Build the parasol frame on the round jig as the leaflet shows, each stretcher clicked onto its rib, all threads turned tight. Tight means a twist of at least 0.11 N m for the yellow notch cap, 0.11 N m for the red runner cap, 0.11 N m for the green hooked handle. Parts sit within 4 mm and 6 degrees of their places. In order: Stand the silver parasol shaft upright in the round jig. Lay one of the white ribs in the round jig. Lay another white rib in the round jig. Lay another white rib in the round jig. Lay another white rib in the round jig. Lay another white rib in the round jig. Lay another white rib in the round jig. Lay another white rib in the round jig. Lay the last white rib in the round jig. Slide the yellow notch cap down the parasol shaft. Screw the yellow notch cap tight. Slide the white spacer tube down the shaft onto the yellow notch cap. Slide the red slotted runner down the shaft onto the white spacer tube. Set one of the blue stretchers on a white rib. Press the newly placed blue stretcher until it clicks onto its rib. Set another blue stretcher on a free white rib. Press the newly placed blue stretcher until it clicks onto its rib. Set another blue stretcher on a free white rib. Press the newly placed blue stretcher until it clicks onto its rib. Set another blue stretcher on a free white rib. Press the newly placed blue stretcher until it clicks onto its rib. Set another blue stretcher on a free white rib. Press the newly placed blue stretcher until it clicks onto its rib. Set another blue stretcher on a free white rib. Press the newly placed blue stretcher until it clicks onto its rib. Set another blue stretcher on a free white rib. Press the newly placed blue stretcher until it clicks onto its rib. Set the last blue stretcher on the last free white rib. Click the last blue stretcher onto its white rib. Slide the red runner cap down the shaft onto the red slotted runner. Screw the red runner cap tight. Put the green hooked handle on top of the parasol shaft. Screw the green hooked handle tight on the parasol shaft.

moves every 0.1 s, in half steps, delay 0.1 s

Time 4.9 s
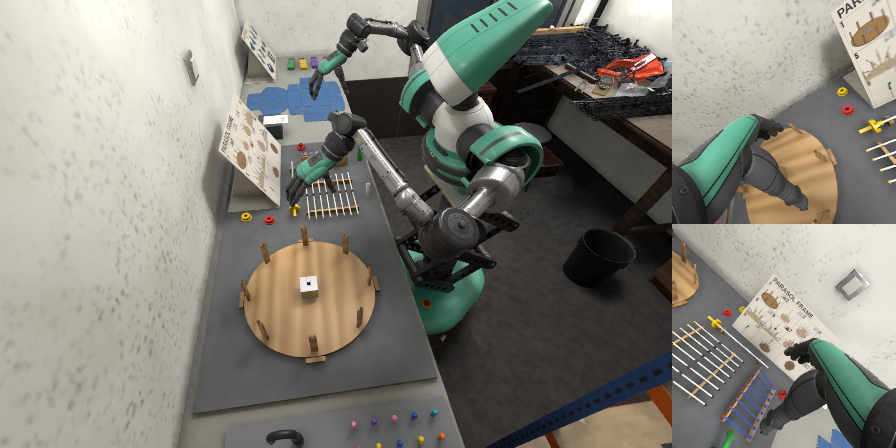C547 R493624526499600500404500474096t515488623i521606624m504606625r487607622l472604602e572602591 L481645416501600500597499526096t515512623i521394624m504394625r488393622l472396602e557628362

hold
Rm500498500
Ri498500500m500481499r500489501l500498501
Ri496500500m500456485r500458494l502476507
Ri495500500m502445462r502437467l506446496
Rm502460457r503450448l507439468
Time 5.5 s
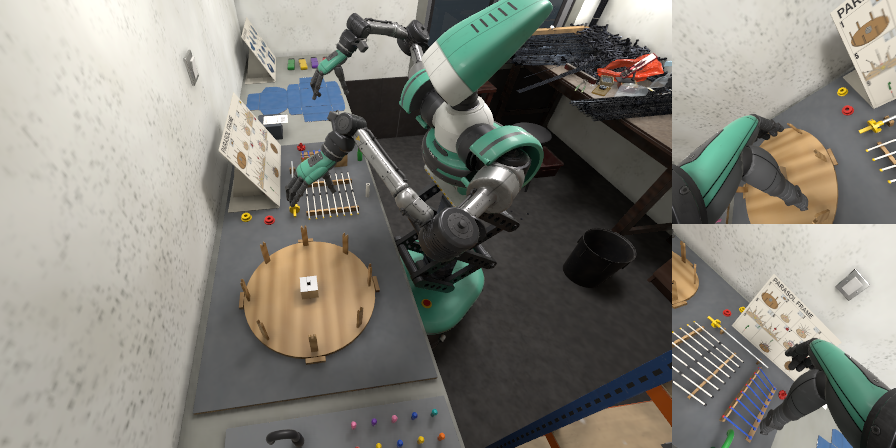C547 R493624526499600500404500474086t515488623i518605624m504572617r487576620l473588608e572602591 L481645416501600500597499526096t515512623i521394624m504394625r488393622l472396602e557628362

Ri498500500m502483469l505462455
Rl501489465
Rm500499494l500500486
Rm500500496r500501495l501500495
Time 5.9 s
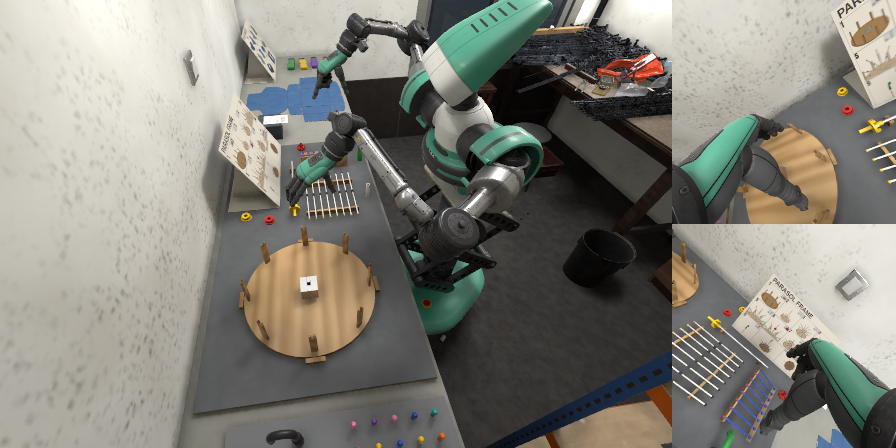C547 R493624526499600500404500474072t515488623i515605624m506544578r490539571l478538564e572602591 L481645416501600500597499526096t515512623i521394624m504394625r488393622l472396602e557628362

R502492499l501501497e493504505 L502490499e498508505
R504476500r500500498l501500498e484504508 L503474501e494514517
R505458502501500502500r500500499l500501499e478494510 L503456501499500503500e493510526
R503450501e476486509 L503450501e495502532
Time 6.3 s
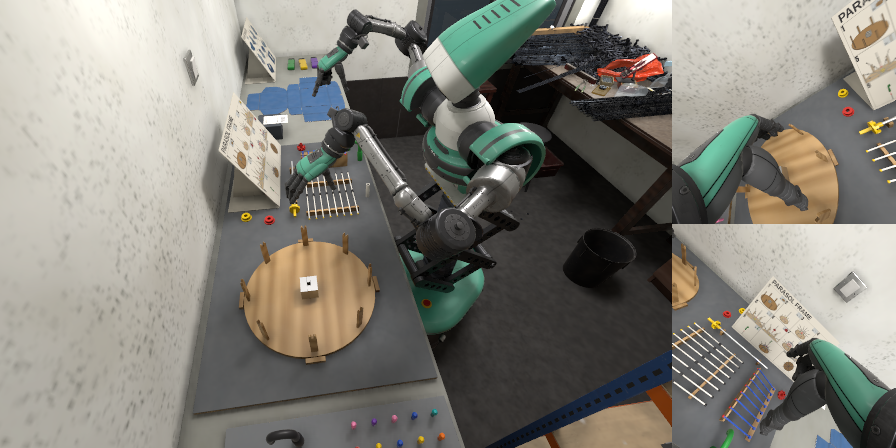C547 R493621526499600500404499474072t515488623i515605624m506544575r490540567l479538560e571602592 L481641416500600500597500526096t515512623i521394624m504394625r488393622l472396602e556629363

R500454500e474482506 L502454499500500500500e498498533
R497466499499500498500e478482504 L499468498e500500532
R495482498e482492503 L497486499e501510530
Re484504502 L497500499499500498500e498518522
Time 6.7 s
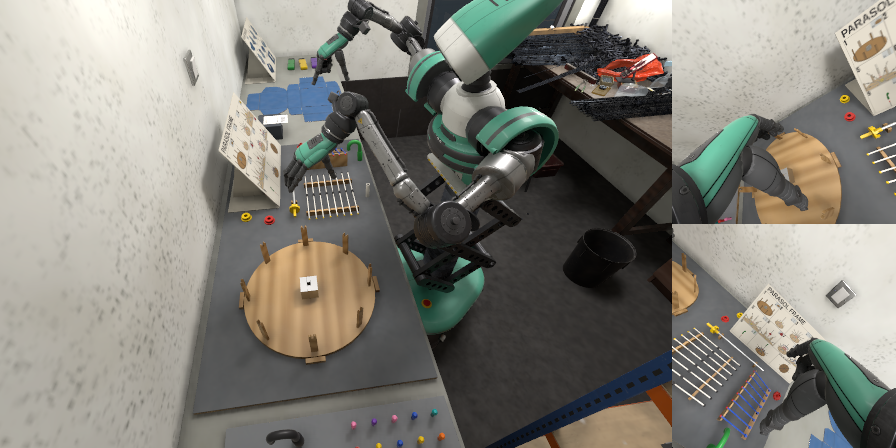C547 R493611526499600500404499474072t515488623i515606624m506544575r490540566l479539560e566599593 L482632416500600500597500525096t515512623i521394624m504394625r488393622l472396602e555629370

R497504499
hold
hold
L501498502
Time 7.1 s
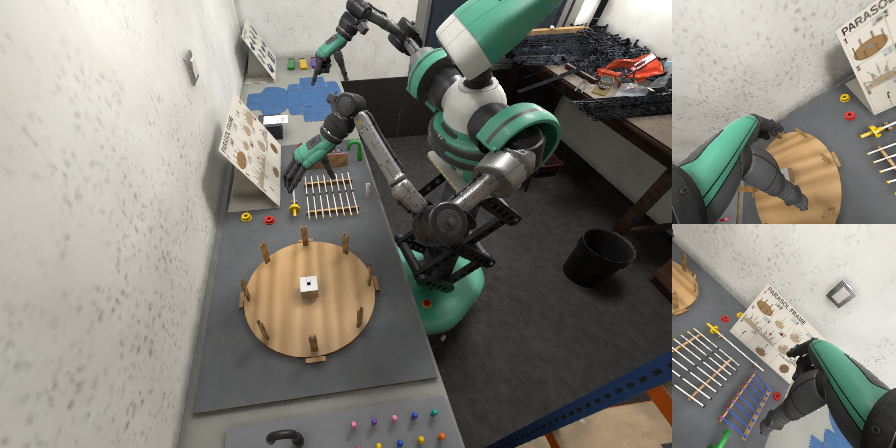C547 R492612526499600500404499474072t515488623i515606624m506544575r490540566l479539560e564600594 L481633416501600500597499525096t515512623i521394624m504394625r488393622l472396602e555632373

L501498502 B500502499
B502509498
B506520495
B509532493
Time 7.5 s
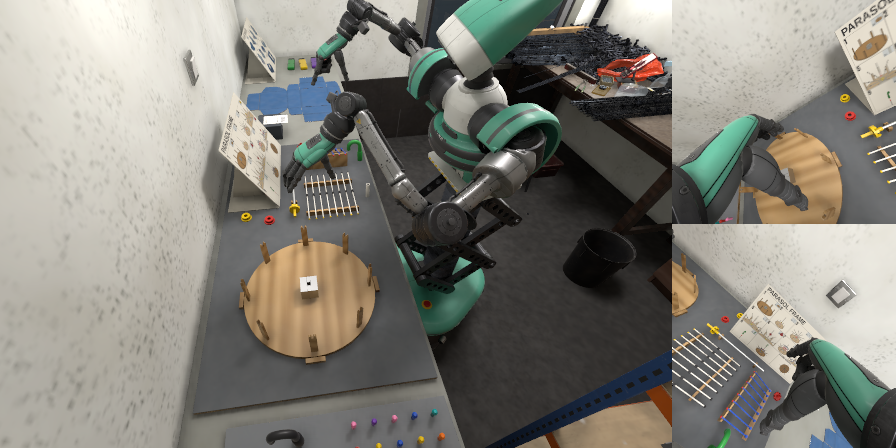C547 R493612525499600500403499474072t515488623i515606624m506544575r490540566l479539560e564600592 L481632415501600499597500525096t515512623i521394624m504394625r488393622l472396602e555632371

R501496487502500499500 B511542490
R502496489 B514551488
B516557486
B517561485
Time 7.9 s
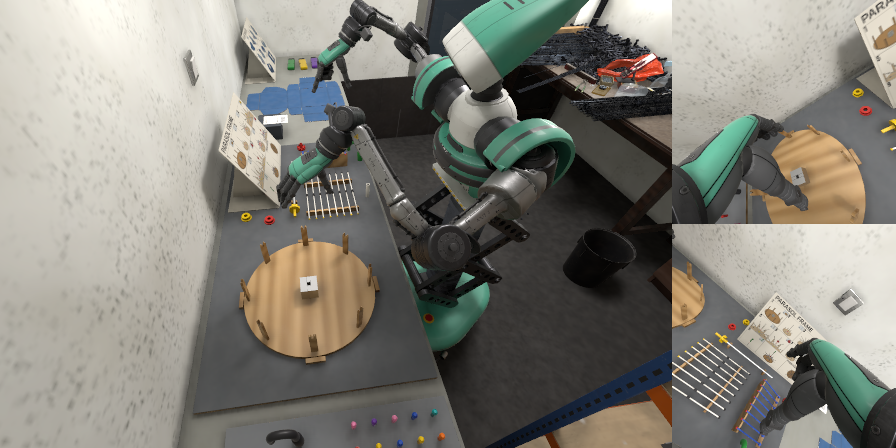C547 R495612508499600500403499477072t515488623i515606624m506544575r490540566l479539560e567599576 L479632399501600500598499522096t515512623i521394624m504394625r488393622l472396602e552632356

B517563485
B518564485
B518562485
B516558486
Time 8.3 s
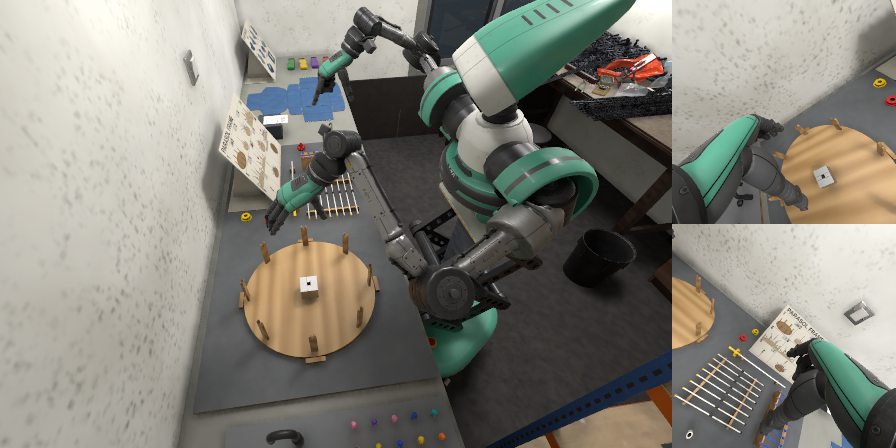C547 R496612485499600500402499481072t515488623i515606624m506544575r490540566l479539560e571599550 L475632376501600500598499518096t515512623i521394624m504394625r488393622l472396602e546632330

B514552488
B512545490
B510535491
B507524494
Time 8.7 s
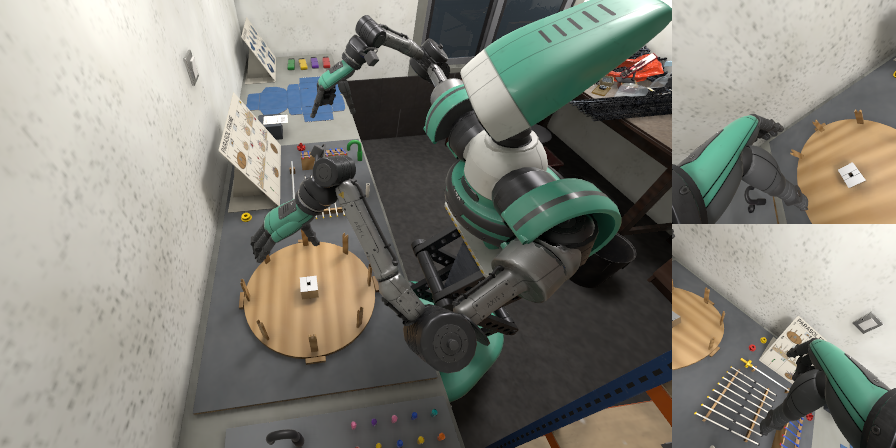C547 R496612466499600501401500485072t515488623i515606624m506544575r490540566l479539560e574599528 L472633358501600500599499514096t515512623i521394624m504394625r488393622l472396602e541632309

B504513497
hold
hold
hold
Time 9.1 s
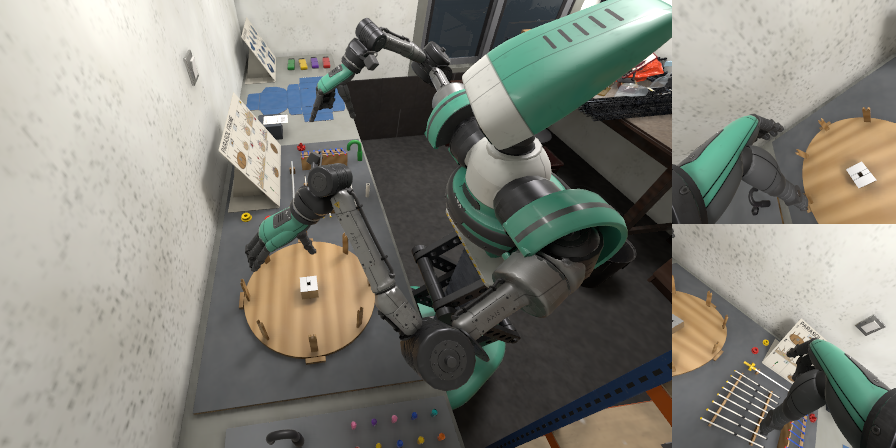C547 R496612462500600501401500486072t515488623i515606624m506544575r490540566l479539560e575599521 L471633355501600500599499513096t515512623i521394624m504394625r488393622l472396602e539632303

hold
hold
R497508510499500503500t500503501i500498501e520500503 L511502485497506499500
R497518525498500505500t500508502i500492502e548490503 L524502474496512500500
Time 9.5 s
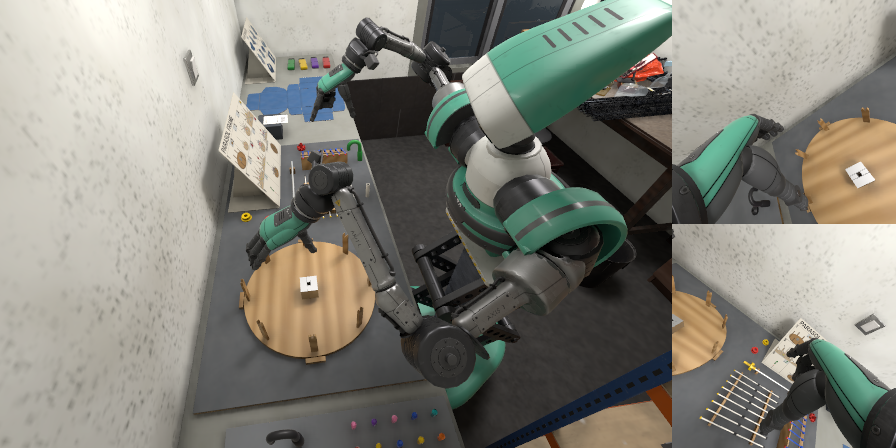C547 R495612463499600500401499486072t515488623i515605624m506544575r490540566l479539560e575599521 L471633355501600500599499513096t515512623i521394624m504394625r488393622l472396602e539632303

R498524535497500508500t500511501i500488501 L535502467496514500500
R493548543492500514500t500512500i500489500 L547502456490520497500e541492444
R483574551488500524500t500509498i500493498 L558504444484526498500e554482430
R479594551484498530500t500509493i500492490 L563506441480530497500e560488434
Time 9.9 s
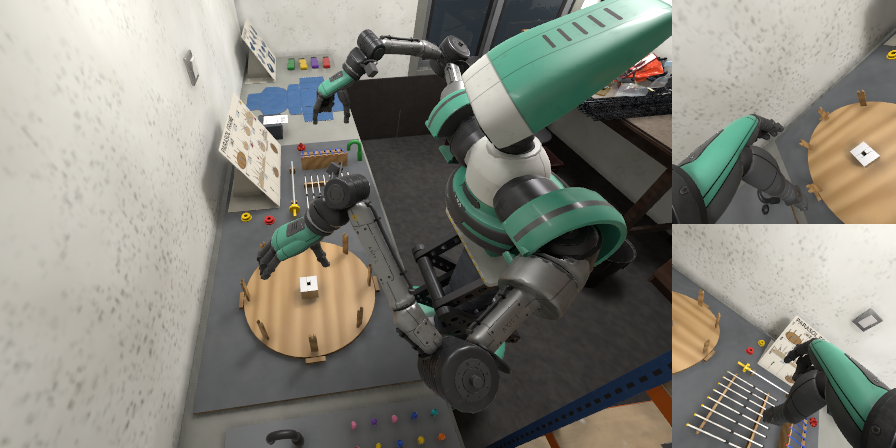C547 R493620471491600496401491486051t515501624i516591626m506544575r490540566l479539560e589595521 L479633346501600493600499500096t515512623i521394624m504394625r488393622l472396602e545632295

R475602546481496535500t500512486i500488483 L564508443478530498500
R468606540481496535500t501510484i501490484 L566508443478530500500
R466608534484498532500t501509489i501491492 L569510439483530500500
R462606530491500521500t501511495i501490498 L572512432489532500500
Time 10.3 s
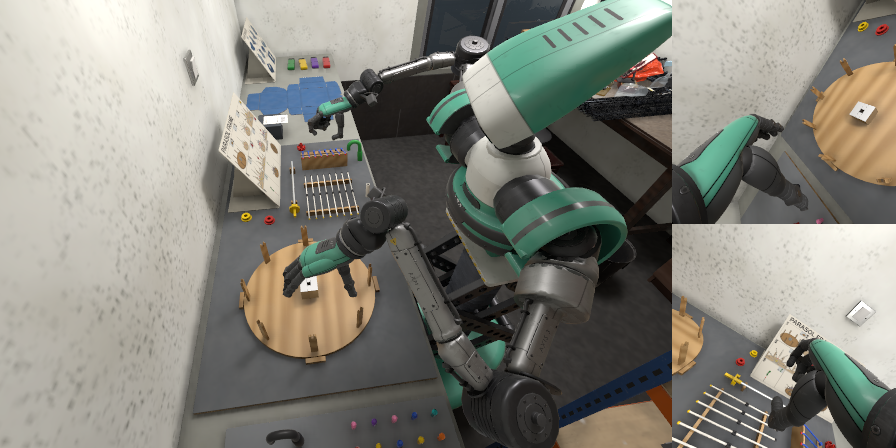C547 R486642479468593482407466486031t516515609i516577608m506544575r490540566l479539560e603595518 L493635333497598478597498478096t515512623i521394624m504394625r488393622l472396602e559630281

R460604524t501510498i501489500 L573514427497534499500
R460594520505500496500t501509499i501495500 L565514434505530496500
R462582517508502488500t500501500i500499499 L556512444510526494500
R458576518511502483500t500502499i501494497m500500498r500500498l500500498 L550514451512524493500e649366492
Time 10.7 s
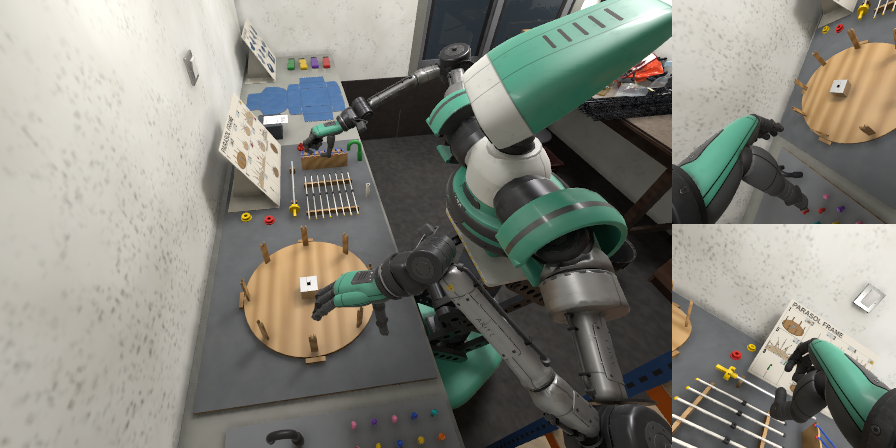C547 R478662484465592481408462487014t517526606i517567608m506544575r490540566l479539560e594600521 L507638319493597479590497456096t515512623i521394624m504394625r488393622l472396602e588623268

R448582520517504476500t500497500i500498500m500500499r500500499l500500499 L548516447516526492500e638356518
R438588522519504471500t500502500i500500501 L549520438521524492500e609394533
R429588523519504471500t501506498i501495499m500500499r500500499l500500499 L544530432522526491500
R426578524517504476500t500502500i500501500m500500501r500500501l500500501 L537540430520526490500
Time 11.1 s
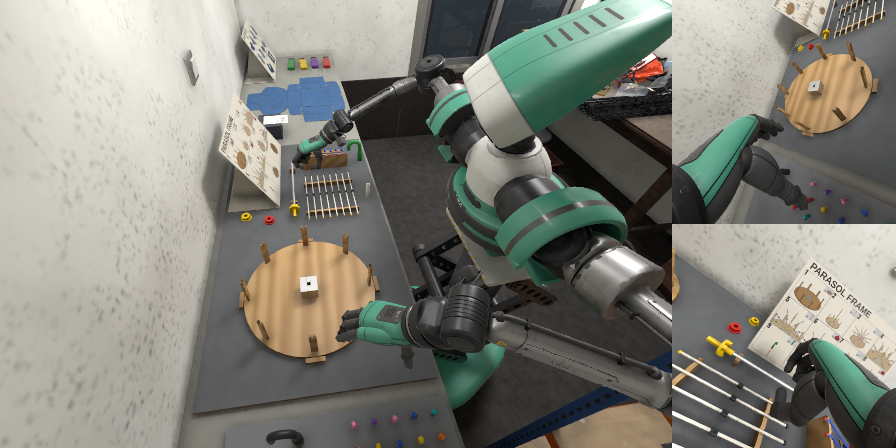C547 R467681489482598492403481486013t517526606i518565608m506544573r490540565l479539559e577609523 L518643308496600491580498439096t515512623i521394624m504394625r488393622l472396602e616598270

R435560521511502485500t500502499i500498499m500500501 L526546441512526491500
R450540515508500493500t500499501i499503501 L516540458507520495500
R471518509 L507522480503512497500
R491504504502502499500t500499501
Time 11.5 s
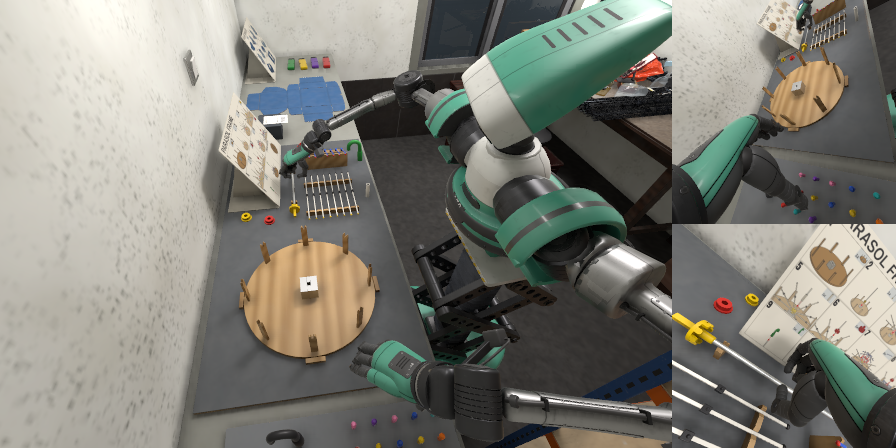C547 R454693493492600499401492486010t518529606i518565607m506543574r490540566l479539560e561619519 L523651297499600500569501427096t515512623i521394624m504394625r488393622l472396602e621597272

hold
hold
hold
hold
R501500502 L500500500
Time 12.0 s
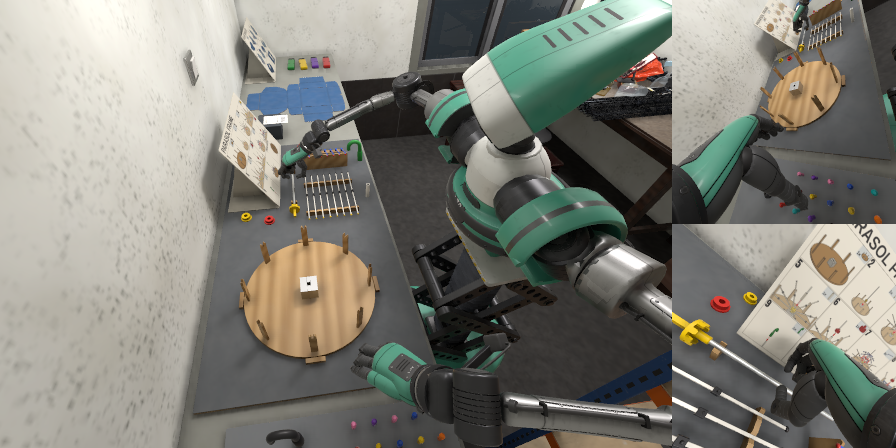C547 R454692494492600500401492486011t518528606i517566608m506544574r490540566l479539560e559620518 L523651297500600500568500427096t515512623i521394624m504394625r488393622l472396602e620597272

hold
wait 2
R498506501
R496512501
R496520501
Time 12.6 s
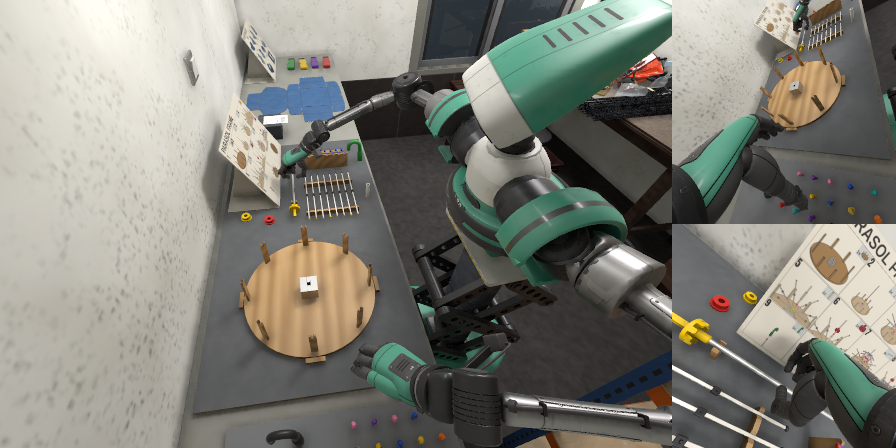C547 R454693494492600500401492487011t518528606i517566608m506544574r490540566l479539560e559620518 L523651297500600500568500427096t515512623i521394624m504394625r488393622l472396602e620597272

R496522501
R496524501
R498520501
R498516501
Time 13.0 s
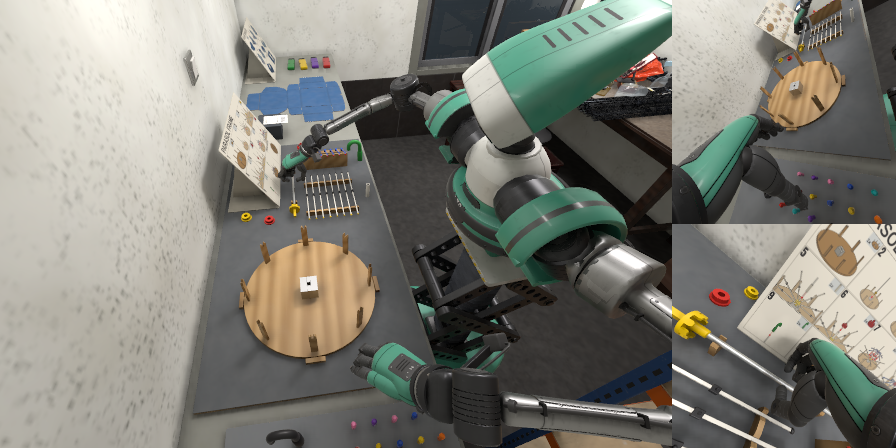C547 R453698494492600500401492487011t518528606i517566608m506544574r490540566l479539560e558622518 L523651298500600500568500427096t515512623i521394624m504394625r488393622l472396602e620597272

R498510501t500503500i500497500
Rt500505500i501495500
hold
Ri501495500
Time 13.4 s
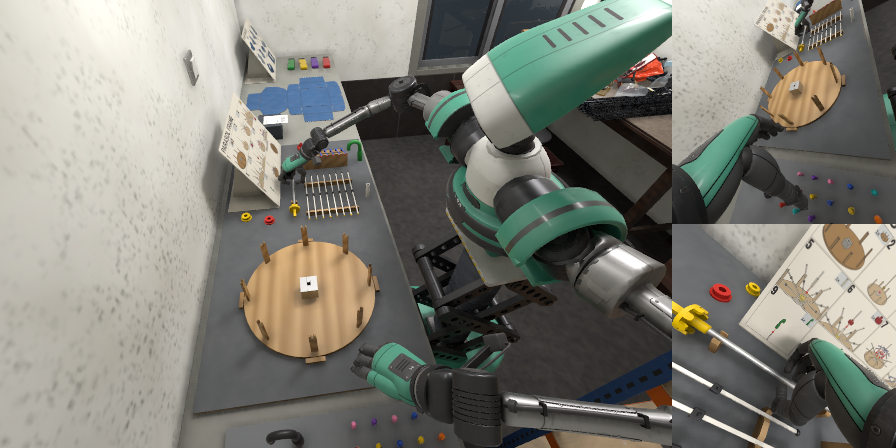C547 R453700494492600500401492486008t518531606i518563608m506543574r490540566l479539560e557623517 L523651297500600500568500427096t515512623i521394624m504394625r488393622l472396602e620597272

Ri500495500
Rt500501500i500495500
Rt500502500i500495500
Rt500503500i501495500
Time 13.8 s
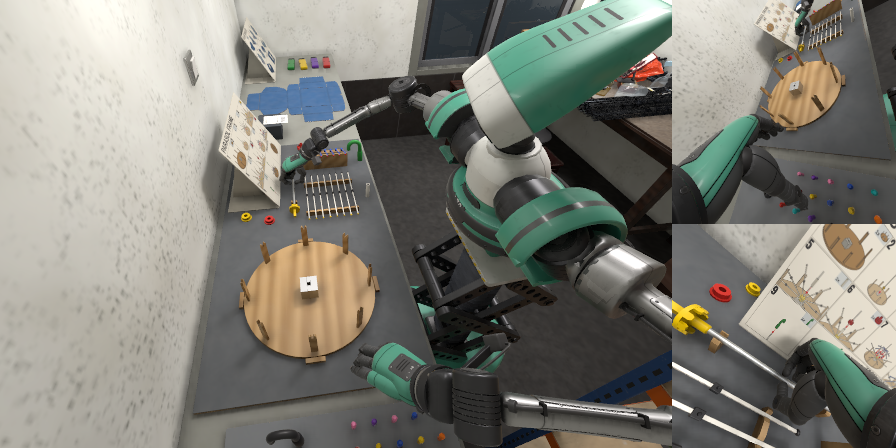C547 R453700494492600500401492486002t518534606i518557608m506543574r490540566l479539560e557623517 L523651297500600500568500427096t515512623i521394624m504394625r488393622l472396602e620597272

Rt500503500i500497500
Rt500503500i500500499
Rt500502498i500496497
Rt501508494i502489493m500500498r500500497l500501498
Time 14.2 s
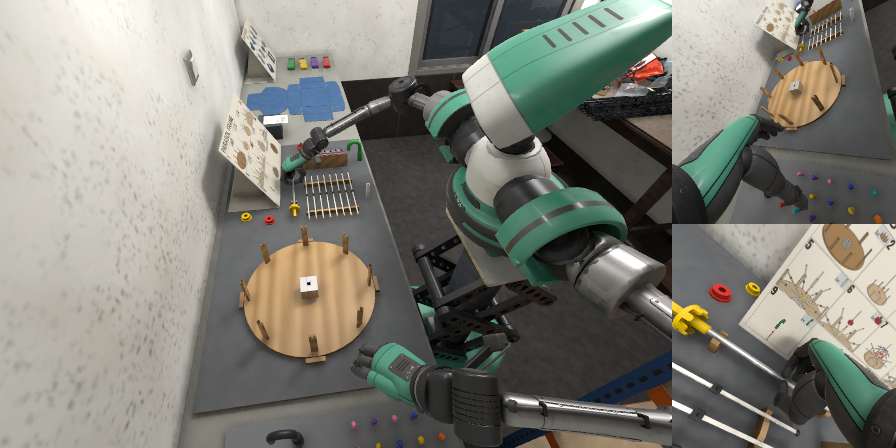C547 R453700494492600500401492487000t518536607i519555608m506543574r490540566l479539560e557623517 L523651297500600500568500427096t515512623i521394624m504394625r488393622l472396602e620597272

Rt502514490i504484489m500500497l501500497
Rt502516490i503483488m500500497r500500497l501501497
R502498499i501483488m500500497r500500497l501501497
R503486501m500500497r500500497
